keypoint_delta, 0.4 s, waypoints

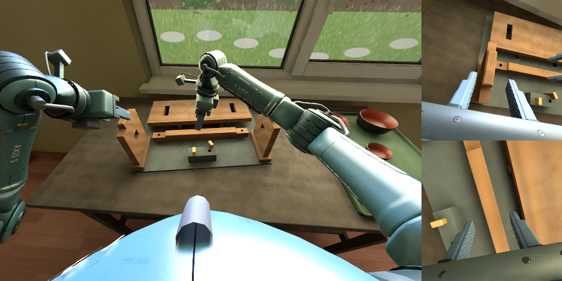R -45 376 446, -24 97 1, -2 -2 100, 56. L -251 262 329, 3 77 64, 100 -6 3, 48. Base. Camera 478, 0 73 68, 100 0 0

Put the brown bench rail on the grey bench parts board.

R476515503537505494527507494 L506491512484526471484518465 B500500500
